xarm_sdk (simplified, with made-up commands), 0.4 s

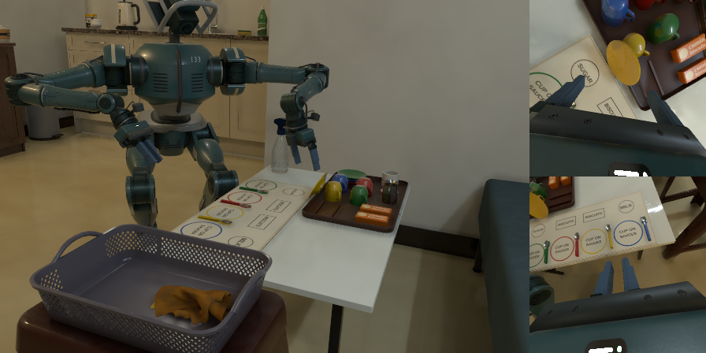R 467 -116 176, 45 54 -71, 77 -64 0, 17. L 444 375 131, 5 29 -96, 98 15 10, 110. Base. Camera 1752 -201 543, -90 30 -31, 30 95 4
right.set_servo_cartesian([467.2, -115.9, 176.3, -179.8, -44.9, 50.3])
right.set_gripper_position(131)
left.set_servo_cartesian([444.2, 374.8, 131.2, 174.3, -15.9, 100.0])
left.set_gripper_position(850)
base.move(0.0, 0.0, 0.0)

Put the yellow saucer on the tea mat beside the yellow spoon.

right.set_servo_cartesian([467.2, -115.9, 176.4, -179.8, -44.9, 50.3])
left.set_servo_cartesian([440.9, 390.9, 125.8, 170.2, -34.1, 88.1])
